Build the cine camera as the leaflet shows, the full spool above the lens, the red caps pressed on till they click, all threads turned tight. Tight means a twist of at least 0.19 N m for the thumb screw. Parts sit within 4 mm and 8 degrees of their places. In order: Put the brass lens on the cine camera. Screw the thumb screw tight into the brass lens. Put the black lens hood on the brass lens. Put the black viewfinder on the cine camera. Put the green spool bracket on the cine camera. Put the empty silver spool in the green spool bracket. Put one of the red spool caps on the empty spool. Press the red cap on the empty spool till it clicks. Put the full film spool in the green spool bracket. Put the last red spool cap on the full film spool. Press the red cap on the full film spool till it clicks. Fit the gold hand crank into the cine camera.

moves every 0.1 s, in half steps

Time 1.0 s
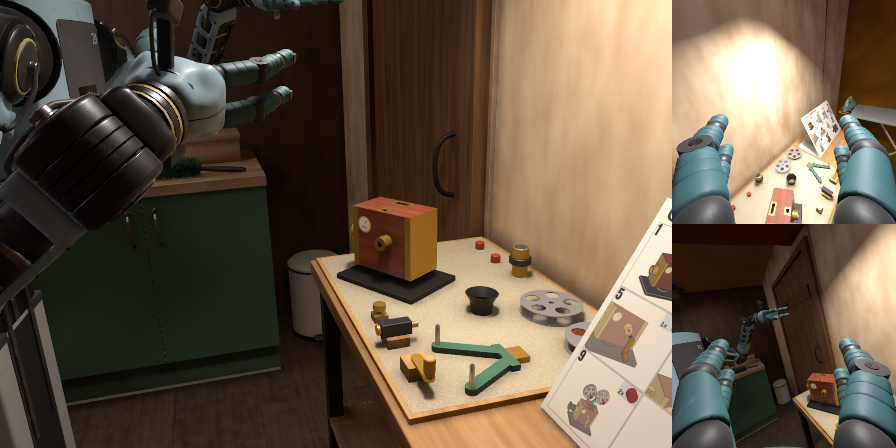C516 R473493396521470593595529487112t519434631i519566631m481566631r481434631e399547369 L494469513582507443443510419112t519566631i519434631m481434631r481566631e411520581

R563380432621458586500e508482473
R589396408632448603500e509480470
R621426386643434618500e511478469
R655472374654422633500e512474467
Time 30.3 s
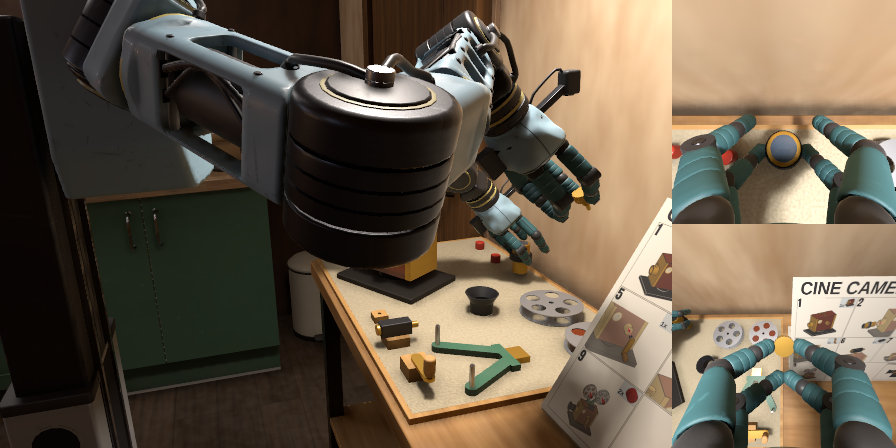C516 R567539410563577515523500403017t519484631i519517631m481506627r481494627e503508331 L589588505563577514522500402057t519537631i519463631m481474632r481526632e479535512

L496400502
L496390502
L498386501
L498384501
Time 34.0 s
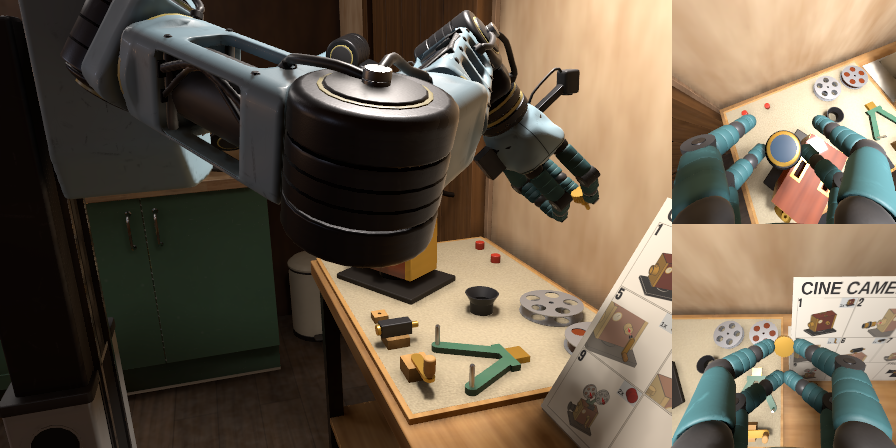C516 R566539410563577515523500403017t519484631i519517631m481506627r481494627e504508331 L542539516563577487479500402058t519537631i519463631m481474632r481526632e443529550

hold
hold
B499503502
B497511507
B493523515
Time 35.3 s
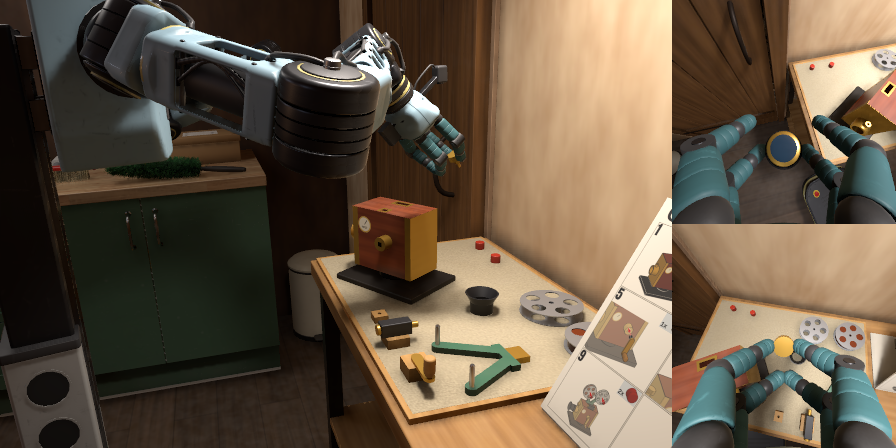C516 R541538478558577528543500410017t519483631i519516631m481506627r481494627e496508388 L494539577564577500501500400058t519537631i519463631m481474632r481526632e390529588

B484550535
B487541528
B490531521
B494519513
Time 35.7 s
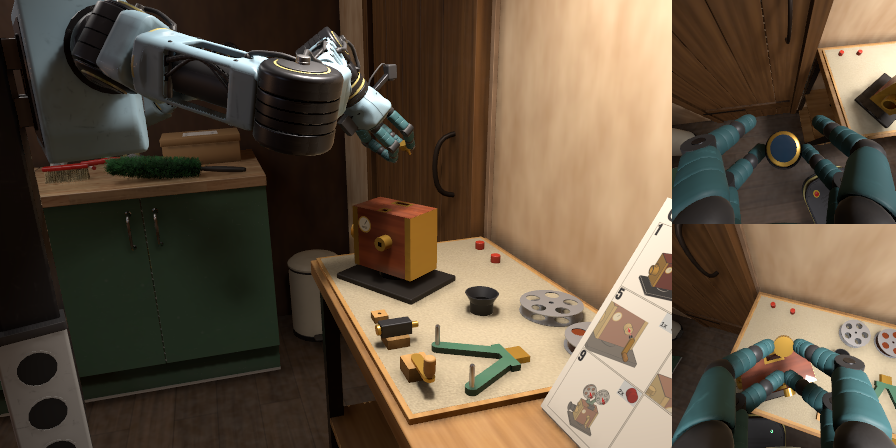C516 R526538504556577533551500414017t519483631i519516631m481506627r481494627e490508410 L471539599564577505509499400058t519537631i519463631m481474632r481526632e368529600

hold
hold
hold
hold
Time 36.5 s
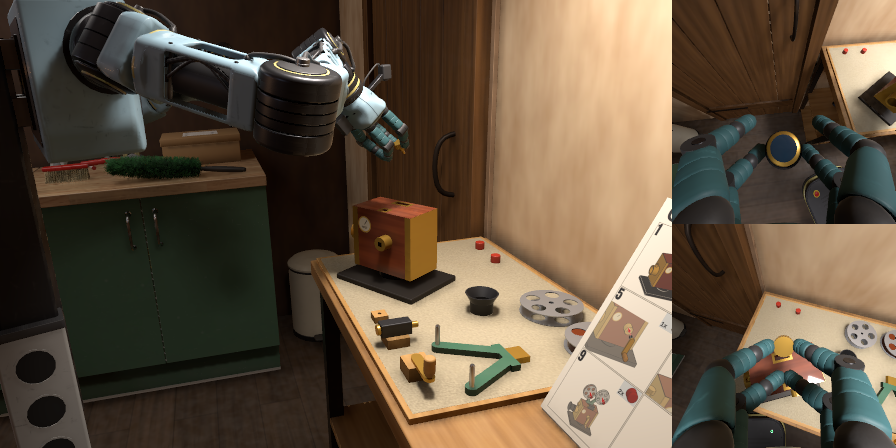C516 R525538506555576533552500414017t519483631i519516631m481506627r481494627e489508412 L469539600564577506510500401058t519537631i519463631m481474632r481526632e365529602

hold
L502504495504510500500
L505510491512520502500
L509518485520536500500
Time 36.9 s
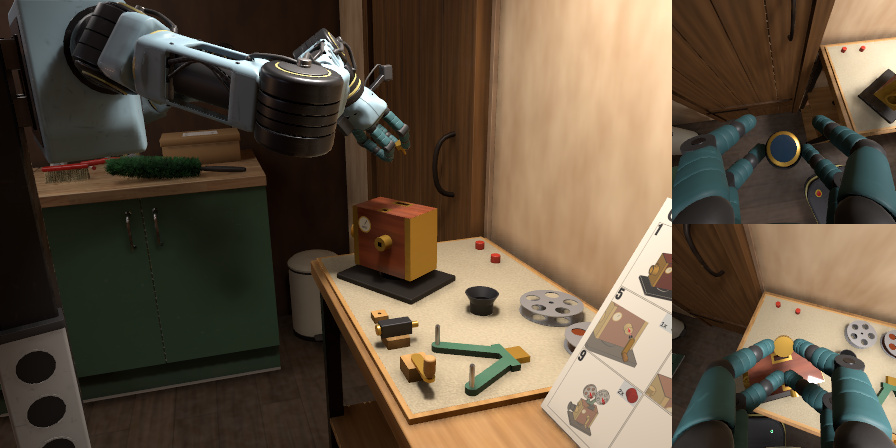C516 R525539506555577533552500414017t519483631i519516631m481506627r481494627e489508412 L470539600564577505506502400058t519537631i519463631m481474632r481526632e365529602

L513526479527548502500
L518532475531558502500
L519534473535564500500
L521534472536568498500
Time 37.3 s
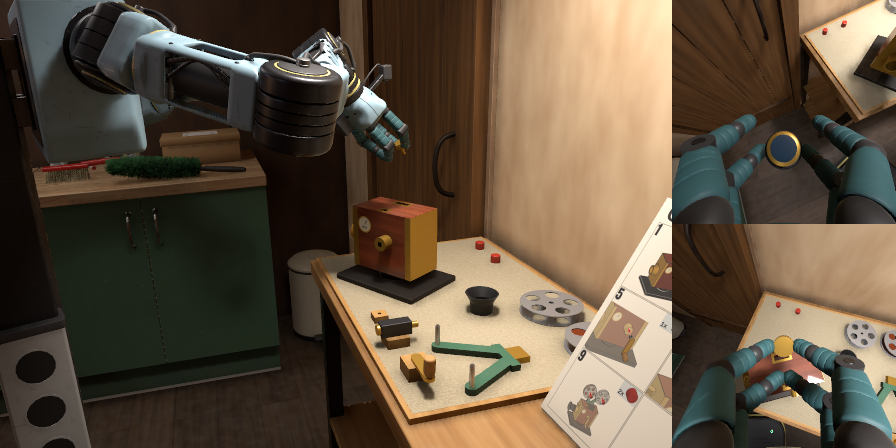C516 R525539506555577533552500414017t519483631i519516631m481506627r481494627e489508412 L473544596563577499478518404058t519537631i519463631m481474632r481526632e366528602

L520536470536568498500
L519536468537568495500
L519536468536568493500
L520536465535568492500
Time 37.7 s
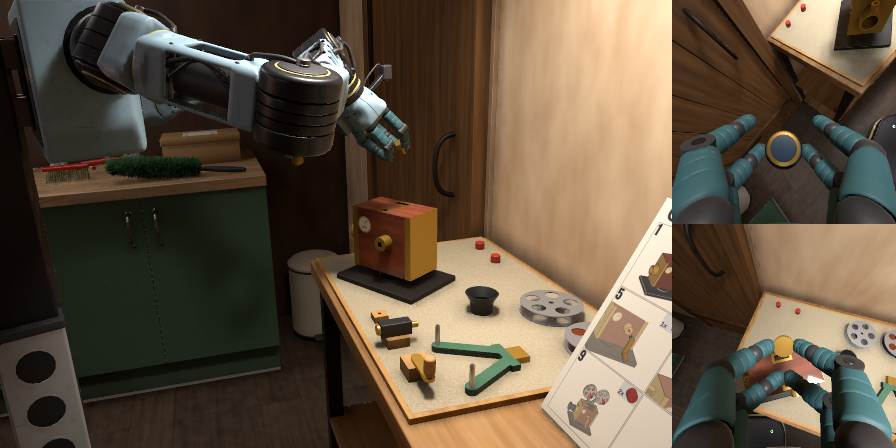C516 R525539506555577533552500414017t519483631i519516631m481506627r481494627e489508412 L476550591563577491445536424058t519537631i519463631m481474632r481526632e368528602

L520534465537568491500
L519534464537566489500
L517534463538566486500
L517534463538566486500
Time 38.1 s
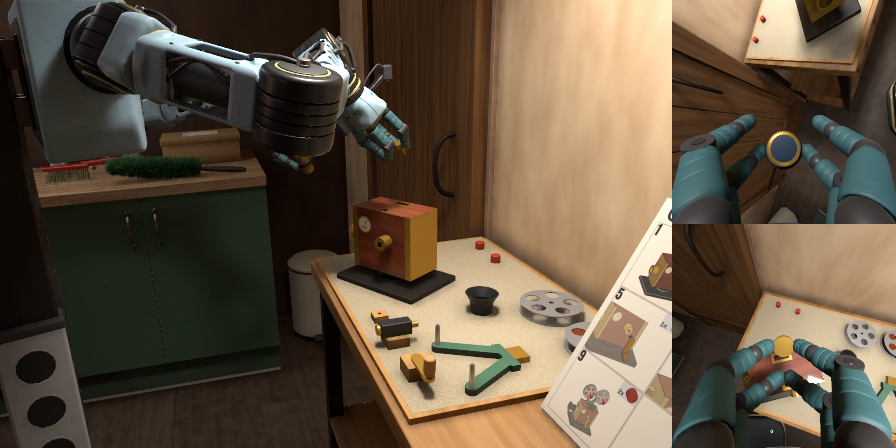C516 R525539506555577533552500414017t519483631i519516631m481506627r481494627e489508412 L480556586562576483425552458058t519537631i519463631m481474632r481526632e370529602

L516532461537566484500
L518532460537566484500
L518532460536566483500
L517532458537566480500
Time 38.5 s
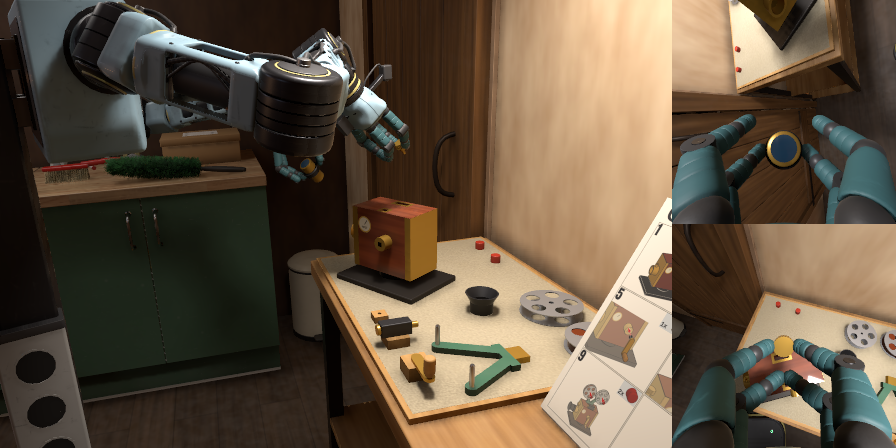C516 R525539506555577533552500414017t519483631i519516631m481506627r481494627e489508412 L483561580561575477422562493058t519537631i519463631m481474632r481526632e374530601

L514532457536566478500
L514532457536564478500
L514530455536564476500
L514530455536564476500
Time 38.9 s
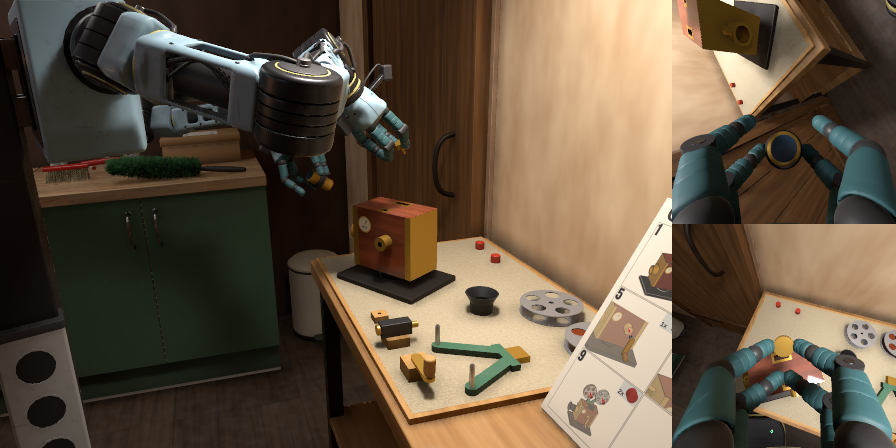C516 R525539506555577533552500414017t519483631i519516631m481506627r481494627e489508412 L486567572560574469436568537058t519537631i519463631m481474632r481526632e377531600

L514528455537564474500
L513528453536564472500
L513528453535562470500
L512526451535562470500
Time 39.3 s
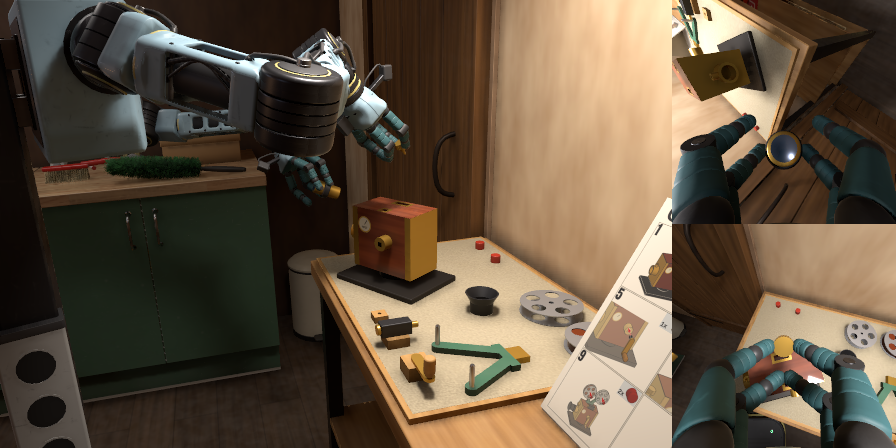C516 R525539506555577533552500414017t519483631i519516631m481506627r481494627e489508412 L488572565558572462466564568058t519537631i519463631m481474632r481526632e380533598

L512526451534562468500
L509526450536562467500
L509526450535560466500
L509524449535560466500
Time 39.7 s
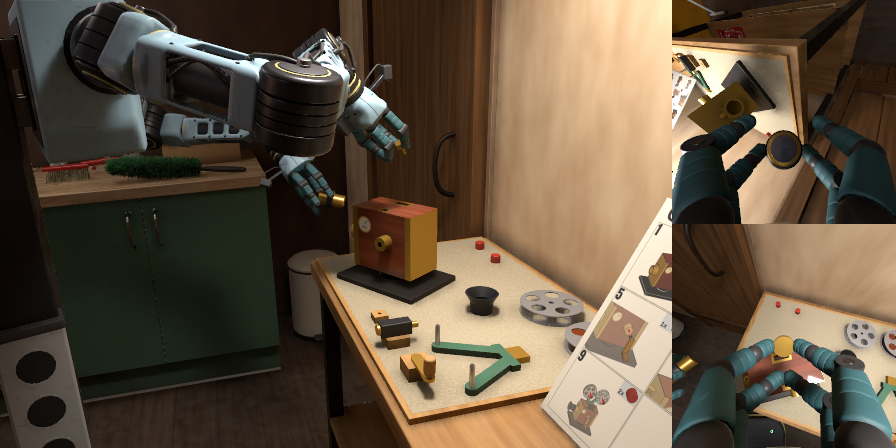C516 R525539506555577533552500414017t519483631i519516631m481506627r481494627e489508412 L490576558557570457498554584058t519537631i519463631m481474632r481526632e384534596

L509524449535558464500
L509524449535558464500
L509524449534558462500
L508522447534558462500
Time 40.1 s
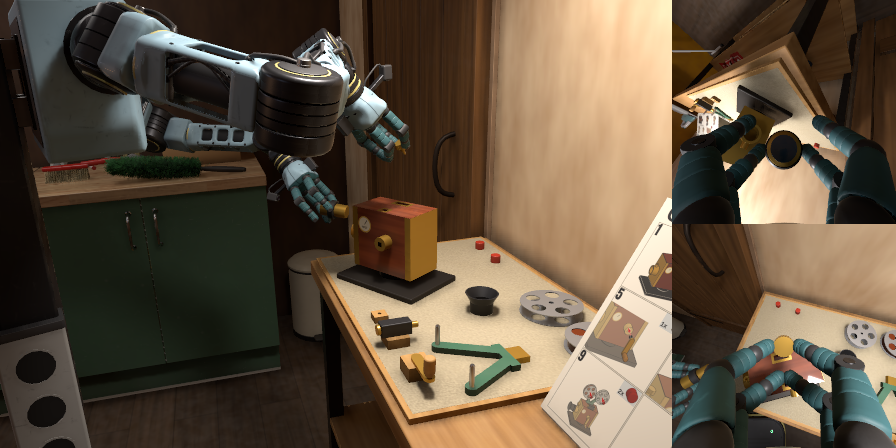C516 R525539506555577533552500414017t519483631i519516631m481506627r481494627e489508412 L493580548555567451539531587058t519537631i519463631m481474632r481526632e388536593

L508520447532554463500
L513518444528548464500
L519514447524540470500
L525508450517528478500
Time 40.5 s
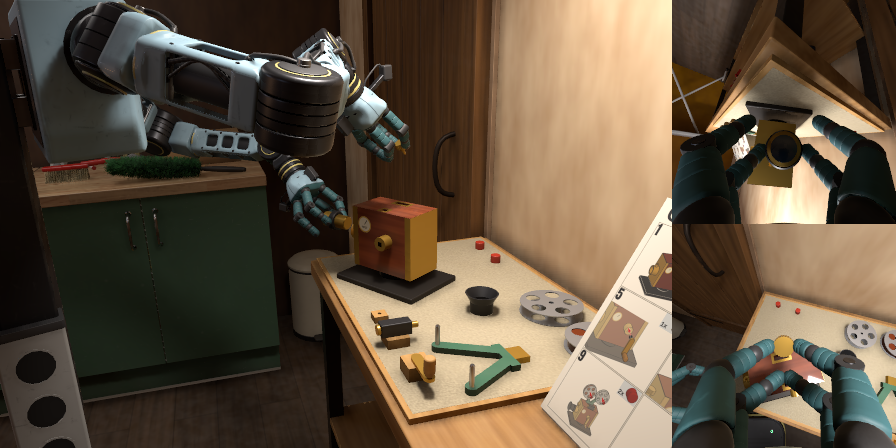C516 R525539506555577533552500414017t519483631i519516631m481506627r481494627e489508412 L494583541554565447564510576058t519537631i519463631m481474632r481526632e392537590

L524504459510516487500
L517500473
hold
hold
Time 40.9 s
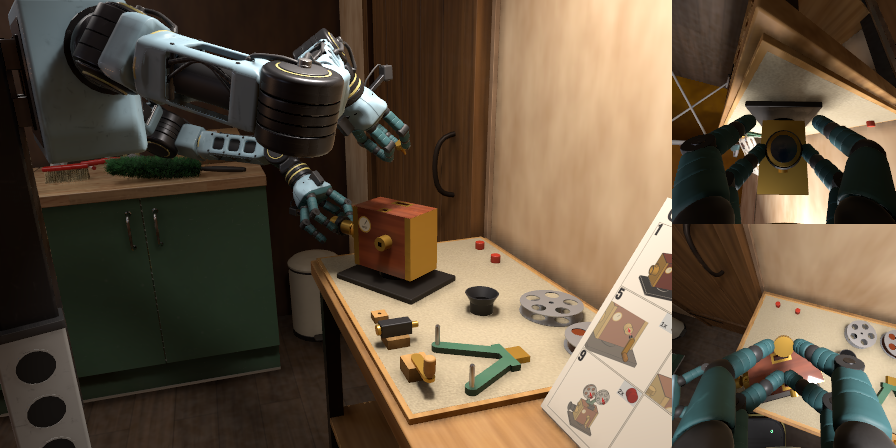C516 R525539506555577533552500414017t519483631i519516631m481506627r481494627e489508412 L499585534553565445572500570058t519537631i519463631m481474632r481526632e396538587

L497498499500500500500
hold
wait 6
L499498498
L502498495
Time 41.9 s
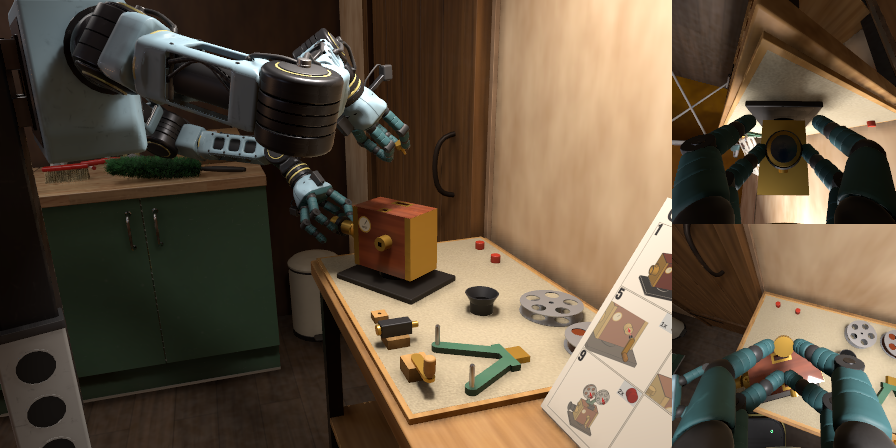C516 R525539506555577533552500414017t519483631i519516631m481506627r481494627e489508412 L499585534553565445572500570058t519537631i519463631m481474632r481526632e397538587

L505498491499502498500
L507498491
L507498491
L507498491
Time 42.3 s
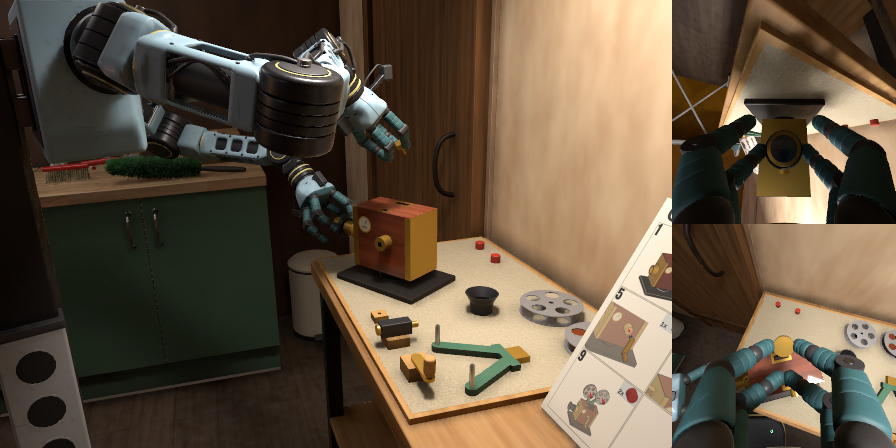C516 R525539506555577533552500414017t519483631i519516631m481506627r481494627e489508412 L500585533553564445572500569058t519537631i519463631m481474632r481526632e398538586

L507498491
L507498491
L508498488
L508496488
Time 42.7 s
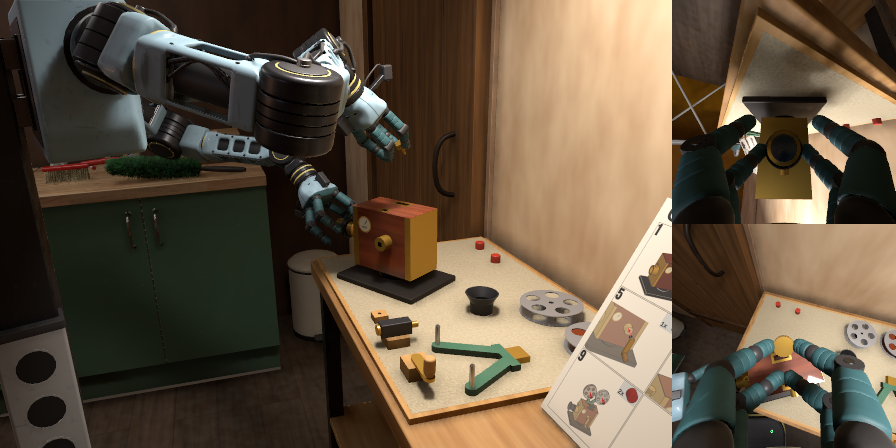C516 R525539506555577533552500414017t519483631i519516631m481506627r481494627e489508412 L502585531553564445572500569058t519537631i519463631m481474632r481526632e400538584

L508496488
L509498490
L507498491
L507498491
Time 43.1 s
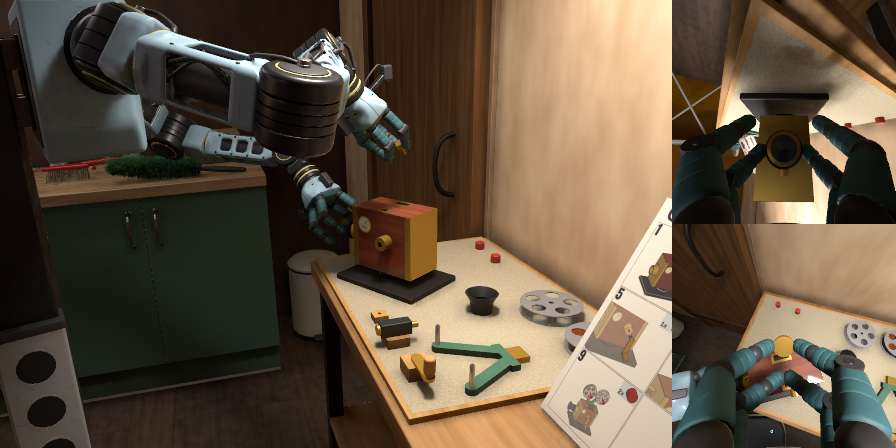C516 R525539506555577533552500414017t519483631i519516631m481506627r481494627e489508412 L504585529553564445572500569058t519537631i519463631m481474632r481526632e402538583

L505498491
L505498491
hold
hold
